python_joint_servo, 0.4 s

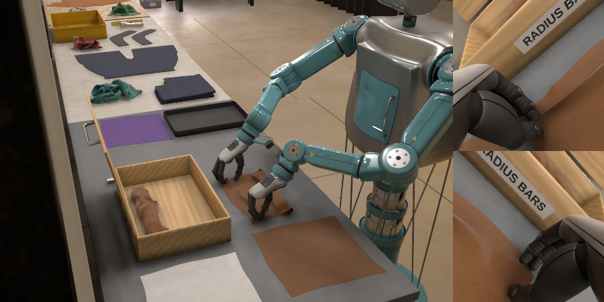R joints 58 19 -72 74 25 -61 58, 588 -99 865, 1 0 -100, 100 4 1, 30, tips 15 25 124, 21 70 125, 4 72 125. L joints 53 21 -67 79 18 -68 65, 573 117 864, 2 0 -100, -99 -11 -2, 0, tips 15 -40 123, 21 -55 125, 4 -53 124. Torso joints 372. Base. Camera 1075 1195 1736, -30 -82 -48, -94 34 0
right.servo_j([1.013, 0.340, -1.260, 1.285, 0.430, -1.064, 1.016])
right.gripper.move(0.030)
right.move_thumb(0.015, 0.025, 0.124)
right.move_index(0.021, 0.070, 0.125)
right.move_middle(0.004, 0.072, 0.125)
left.servo_j([0.931, 0.367, -1.178, 1.386, 0.314, -1.195, 1.134])
left.gripper.move(0.000)
left.move_thumb(0.015, -0.040, 0.123)
left.move_index(0.021, -0.055, 0.125)
left.move_middle(0.004, -0.053, 0.124)
torso.move(0.372)
base.move(0.000, 0.000, 0.000)

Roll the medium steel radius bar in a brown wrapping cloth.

right.servo_j([1.007, 0.344, -1.261, 1.296, 0.424, -1.067, 1.022])
right.gripper.move(0.007)
right.move_thumb(0.017, 0.041, 0.120)
right.move_index(0.021, 0.058, 0.123)
right.move_middle(0.004, 0.065, 0.124)
left.servo_j([0.930, 0.367, -1.178, 1.380, 0.315, -1.192, 1.132])
left.move_thumb(0.017, -0.056, 0.117)
left.move_index(0.020, -0.045, 0.121)
left.move_middle(0.004, -0.050, 0.123)
